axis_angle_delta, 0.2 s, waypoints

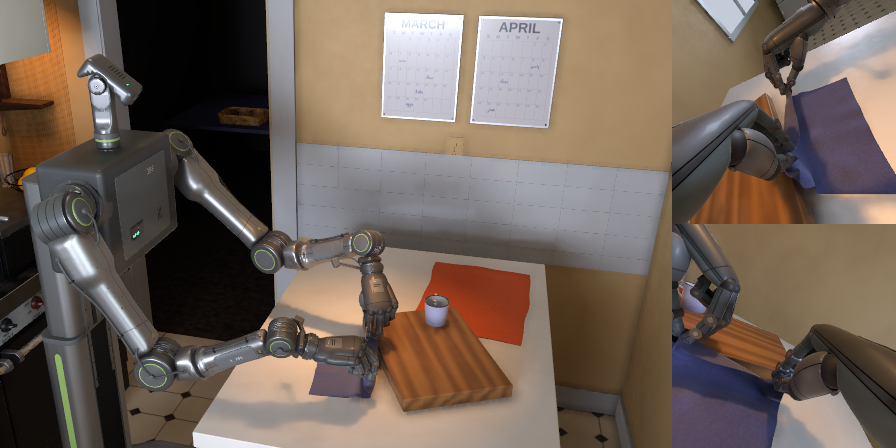R 779 -114 984, 47 26 -85, 86 10 50, 0, tips 17 48 149, 29 60 150, 8 61 150, -12 51 66, -26 50 60. L 753 58 991, -3 5 -100, -47 88 6, 0, tips 19 -50 147, 28 -68 149, 8 -67 149, -12 -51 67, -26 -50 60. Camera 1033 -1508 1992, -22 89 -39, 97 24 1

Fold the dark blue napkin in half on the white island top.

right position: -2.5 -0.3 -0.4; rotation: 0.01 -1.00 -0.06 8.9; thumb: 0.2 1.8 -0.6; index: -0.3 -0.9 -0.3; middle: -0.1 -0.8 -0.4; ring: 0.0 0.0 0.1; little: 0.1 0.0 0.0
left position: -1.3 -0.1 -0.4; rotation: 0.82 0.40 -0.41 6.2; thumb: 0.1 -1.0 -0.4; index: -0.1 0.7 -0.2; middle: -0.1 0.8 -0.4; ring: 0.0 0.0 0.0; little: 0.1 0.1 0.1
